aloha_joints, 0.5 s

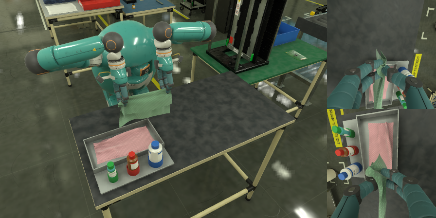R joints 139 83 -75 109 107 -100 -117, 494 -234 206, 19 -2 -98, -98 8 -19, 0, tips 0 -4 145, 12 6 148, -12 12 144. L joints 142 37 -70 82 -80 101 74, 515 -48 212, 20 -2 -98, 98 -8 20, 0, tips 0 7 145, 12 -5 147, -12 -2 146. Torso joints 322. Base. Camera 1188 -483 798, -64 40 -66, 52 85 1
[2.471, 0.638, -1.214, 1.431, -1.401, 1.761, 1.283, 0.00, 0.000, 0.007, 0.145, 0.012, -0.005, 0.147, -0.012, -0.002, 0.146, 2.422, 1.450, -1.307, 1.909, 1.869, -1.737, -2.035, 0.00, 0.000, -0.004, 0.145, 0.012, 0.006, 0.148, -0.012, 0.012, 0.144, 0.322, 0.000, 0.000, 0.000]

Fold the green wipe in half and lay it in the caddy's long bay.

[2.428, 1.002, -1.211, 1.771, -1.144, 1.795, 1.308, 0.00, 0.000, -0.006, 0.138, 0.012, 0.007, 0.141, -0.012, 0.009, 0.140, 2.485, 1.163, -1.301, 1.906, 2.062, -1.737, -1.722, 0.00, 0.000, 0.010, 0.137, 0.012, -0.012, 0.140, -0.012, 0.011, 0.142, 0.322, 0.000, 0.000, 0.000]
